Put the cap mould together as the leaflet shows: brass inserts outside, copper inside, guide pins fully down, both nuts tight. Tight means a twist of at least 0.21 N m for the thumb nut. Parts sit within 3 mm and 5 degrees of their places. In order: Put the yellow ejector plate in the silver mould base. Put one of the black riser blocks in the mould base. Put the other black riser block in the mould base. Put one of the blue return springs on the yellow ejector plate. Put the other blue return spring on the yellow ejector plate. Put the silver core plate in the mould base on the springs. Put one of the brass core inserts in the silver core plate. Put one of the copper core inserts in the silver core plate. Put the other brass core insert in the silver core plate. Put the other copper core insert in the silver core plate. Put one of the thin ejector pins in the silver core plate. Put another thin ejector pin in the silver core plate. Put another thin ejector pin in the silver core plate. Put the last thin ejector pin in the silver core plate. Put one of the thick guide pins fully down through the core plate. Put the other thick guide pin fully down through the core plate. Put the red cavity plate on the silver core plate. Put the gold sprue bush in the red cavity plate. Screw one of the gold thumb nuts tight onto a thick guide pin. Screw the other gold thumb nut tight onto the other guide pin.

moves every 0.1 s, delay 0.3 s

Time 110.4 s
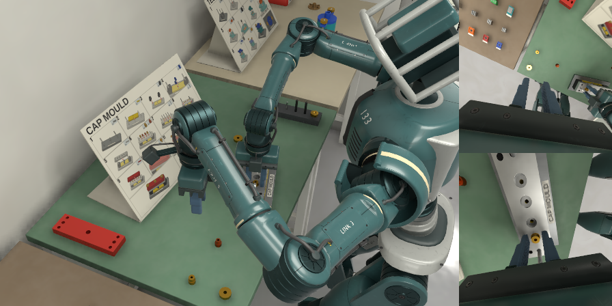C543 R520744486500600501599500484025e551667551 L486689418500600501516499599025e527662362

R477500533
R472506540
R470511543
R470514543
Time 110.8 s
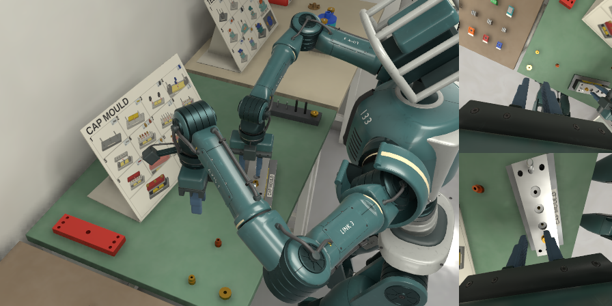C543 R515738493500600500599500484032e553665555 L486689418500600501516499599025e527662362

R471515542
R472516541
R476515535
R481512527
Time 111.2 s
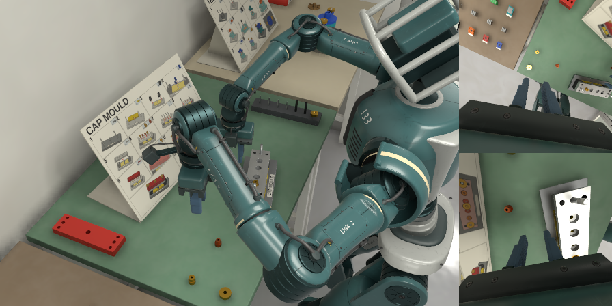C543 R503743511500600500599500483032e556669561 L486689418500600501516499599025e527662362

R489506515
R496502505
R500500500
hold
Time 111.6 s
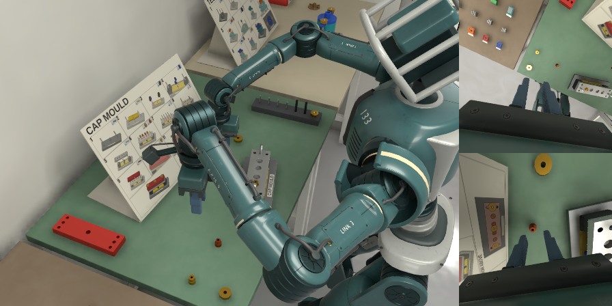C543 R494748524500600500599500483032e556675563 L486689418500600501516499599025e527662362

R500501500
R500509500e499500498
R500517500e498505497
R500520500
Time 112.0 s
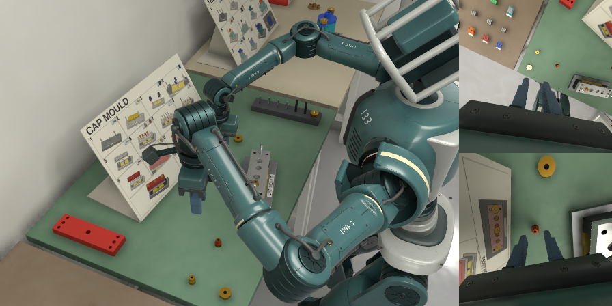C543 R493748525500600500599500484032e556675563 L486689418500600501516499599025e527662362

R500518500
R499511500
R500504499
hold
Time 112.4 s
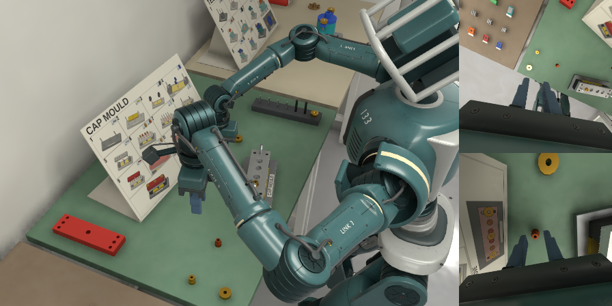C543 R493755525500600500599500483032e555677562 L486689418500600501516499599025e527661362

R500499500500500500468
hold
R500500500
hold
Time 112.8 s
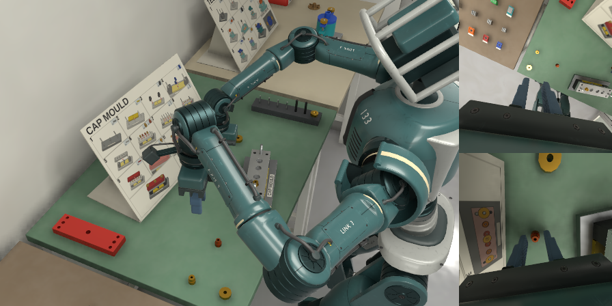C543 R493757525500600500599500483032e555679562 L486689418500600501516499599025e527661362

hold
hold
hold
hold
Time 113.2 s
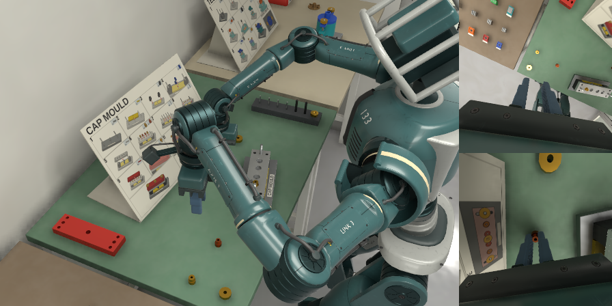C543 R493757525500600500599500483012e555679562 L486689418500600501516499599025e527661362

R504493496
R508486491500500499500
R516478482500500498500
R523474474499500497500
R527472470499500497500
R529472469499500497500
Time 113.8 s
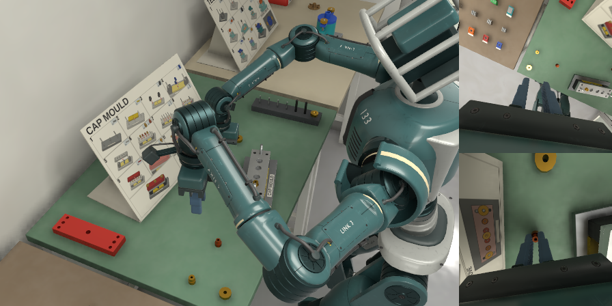C543 R495754523500600500599500483011e555677562 L486689418500600501516499599025e527661362

R531475467500500496500
R532479465500500496500
R531486465499500496500
R528494468499500497500
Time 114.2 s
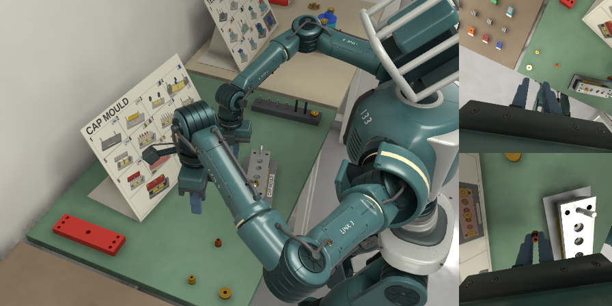C543 R505743511504600499599496483011e556670562 L486689418500600501516499599025e527661362

R520502478
R512506487500500498500
R505505495
hold
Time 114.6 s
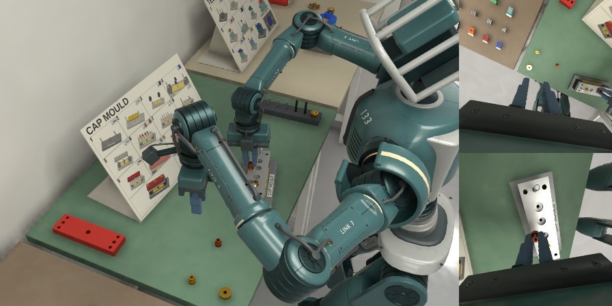C543 R518737497509600499598491483011e555666559 L486689418500600501516499599025e527661362

hold
hold
R500503500
R500506500e499500498
R500506500
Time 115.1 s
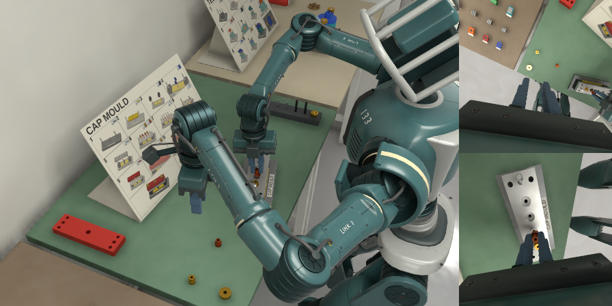C543 R521739494511599499598489483011e554667557 L486689418500600501516499599025e527661362

R499504500
R499503500
R499502500
R498501500
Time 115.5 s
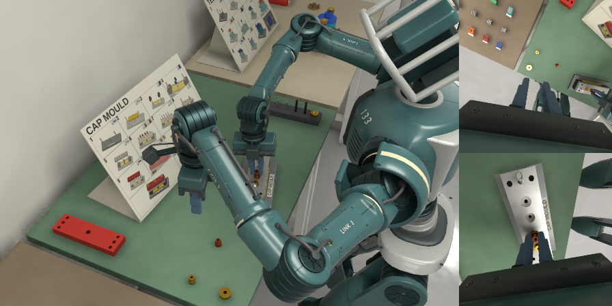C543 R521740494511599499598489483011e554667557 L486689418500600501516499599025e527661362

hold
hold
R499501501500500501500
R499501500500500504500
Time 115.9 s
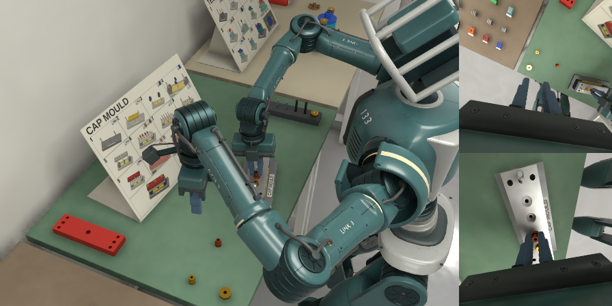C543 R521741494511599499598489484011e553667556 L486689418500600501516499599025e527661362

R500502500500500506500
R500501500
hold
hold
R500501500501500503500
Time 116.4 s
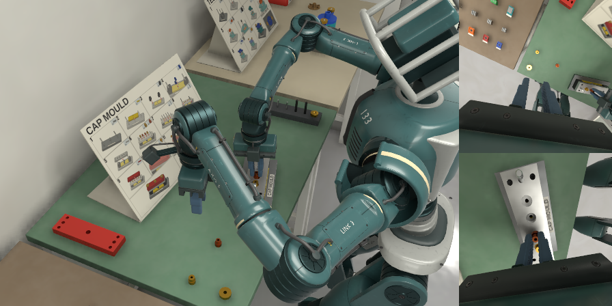C543 R521742494506600499598494484011e554667557 L486689418500600501516499599025e527661362

R501503500501500506500
R501504500501500505500
R500505500
hold
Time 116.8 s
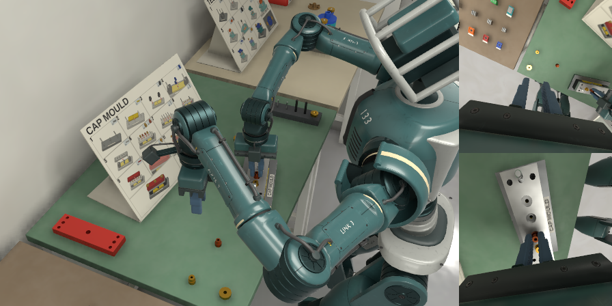C543 R521742494504600500599496484011e554666557 L486689418500600501516499599025e527661362

R500502500
hold
hold
R500501500500500500513
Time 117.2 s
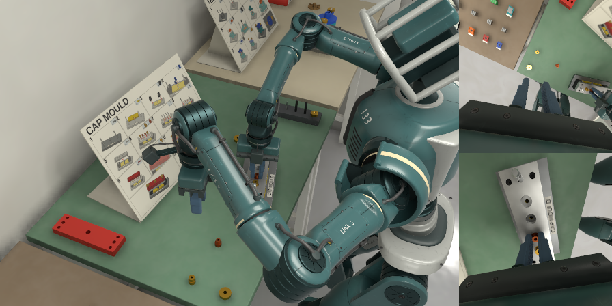C543 R521743494500600500599500484011e554666558 L486689418500600501516499599025e527661362

hold
hold
hold
hold
hold
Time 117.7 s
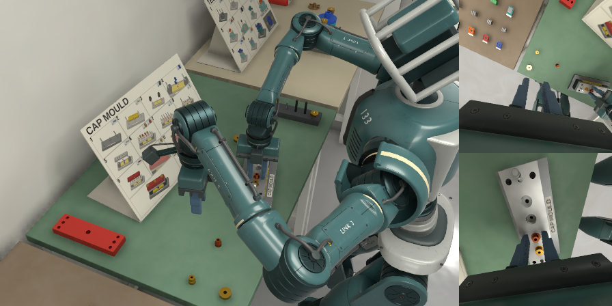C543 R521744494500600500599500483024e554666558 L486689418500600501516499599025e527661362

R502488504 L498517501500500500509
R504476511 L496535501
R509472523 L495547501
R514474534 L494549501
R518475542 L494551502
R519476545e536486538 L495552502
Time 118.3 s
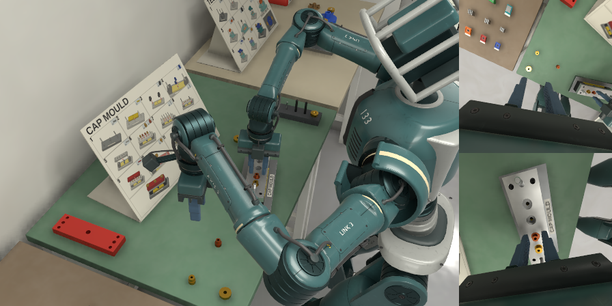C543 R522739496500600500599500483024e556663560 L485696419501600501516499599034e527664361

R520477546e540487537 L495552501
R520476547e543490535 L494553501
R520476547e544494532 L494552502
R520476547e546497529 L494551502
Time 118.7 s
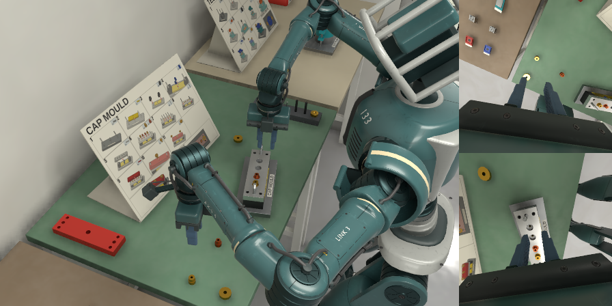C543 R528728512499600500599501484024e568658574 L483717419501600501516499599034e527670359

R520476548e547499526 L495547501e492504506
R520476547e547501522 L496540501
R519475547e546502518 L498524501
R519476547e545505515 L499509500
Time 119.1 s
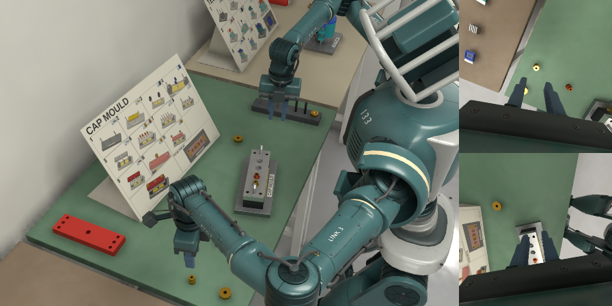C543 R537718531499600500599501484024e587655588 L481739420501600501516499599034e525674360

R519476548e543507512
R519476547e539508509
R519475548e536510507
R519476548e532508504
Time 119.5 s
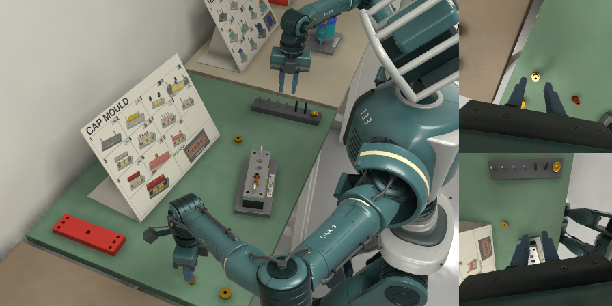C543 R545708551499600500599501484024e607656596 L480750420501600501516499599034e523675362

R519477548
R519476548
R518477546
R517479542
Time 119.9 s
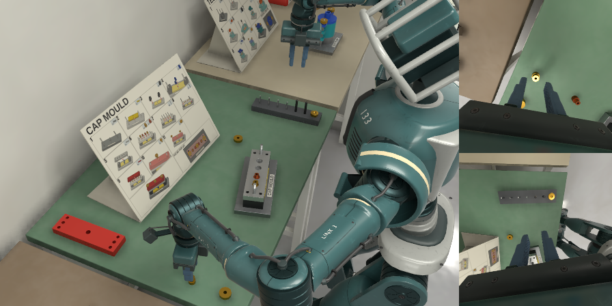C543 R554698570499600500599501484024e622660599 L480750420500600501516499599034e523675362

R510486526
R503494510
hold
hold
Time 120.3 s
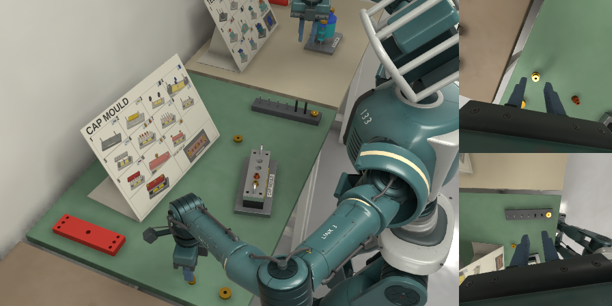C543 R562689589499600500599500484024e631663599 L480750420501600501516499599034e523675362

R500501500 L500509500
L500518500
L500521500
L500518500
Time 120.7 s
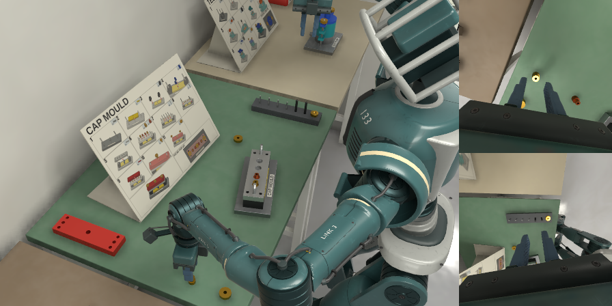C543 R563687591500600500599500484024e632663599 L480750420501600501516499599034e523675362

L500511500
L500504500
hold
L501500500500500500466
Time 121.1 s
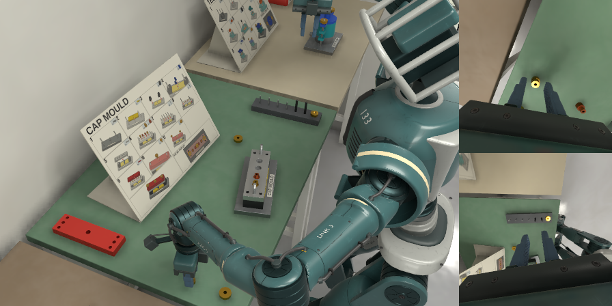C543 R563687591500600500599500484024e632663599 L480757420501600501516499599034e522676363

hold
hold
hold
hold
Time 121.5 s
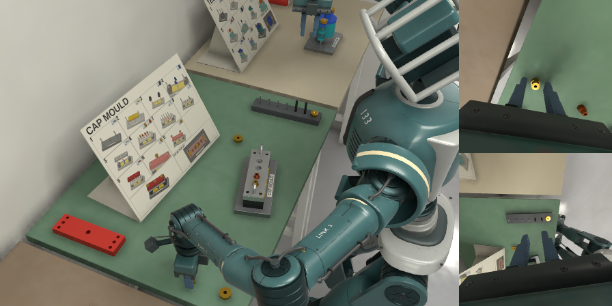C543 R563687591500600500599500484024e632663599 L480758420501600501516499599028e522676364

hold
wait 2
L502495505500502500500
L506491513500504500500
L512487527501508500500
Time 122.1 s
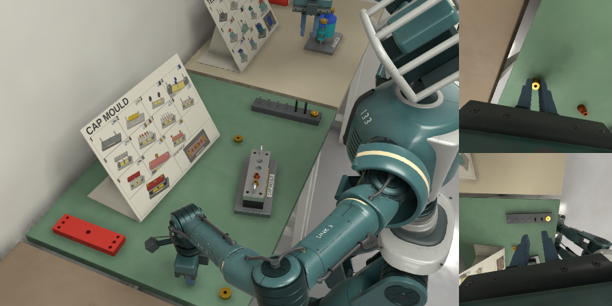C543 R563687591500600500599500484024e632663599 L480758420501600501516499599014e522676364

L518486539501512500500e487491514
L522485546501515499500e482488521
L524484550502517499500e480488526
L524484551502517499500
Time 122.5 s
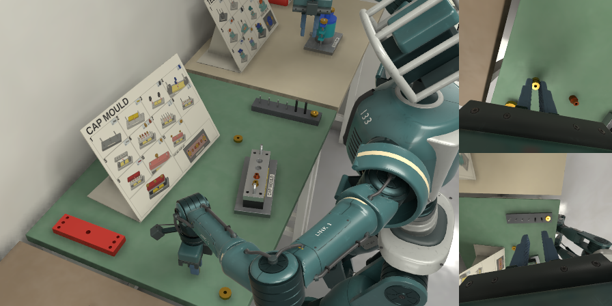C543 R563687591500600500599500484024e632663599 L483754428501600502524498597014e520676365

L524484551502517499500
L525484550502517499500
L525485550502517499500e481490539
L522486545502516499500e484490539
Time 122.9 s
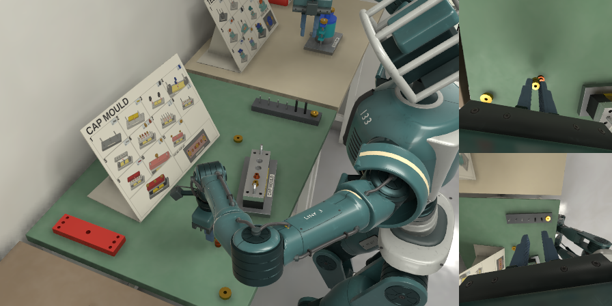C543 R563687591500600500599500484024e632663599 L493748448502600503546496589014e512671375

L520487542502517498500e487491537
L520489542501516498500e489492538
L522490545501514499500
L524490548501513499500
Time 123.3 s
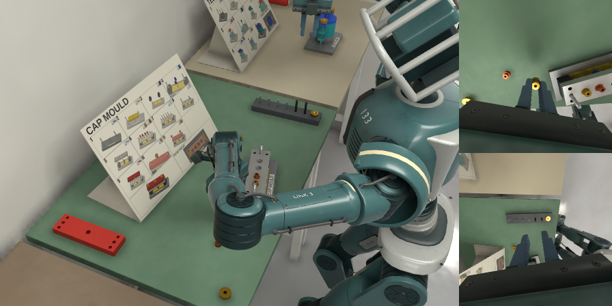C543 R563687591500600500599500484024e632663599 L503741467504600505566494575014e505667391

L525492550502514499500
L523495548501515499500
L521497544501515499500e500500547
L520501541501514498500e502501542
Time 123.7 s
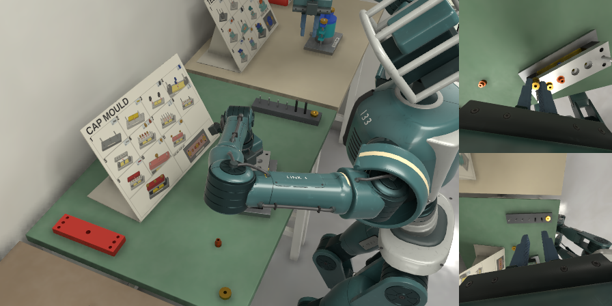C543 R563687591500600500599500484024e631663599 L513737486507600504580492560014e501664409

L519504538501512498500
L514508527501508499500
L507509516501505500500
L502507506
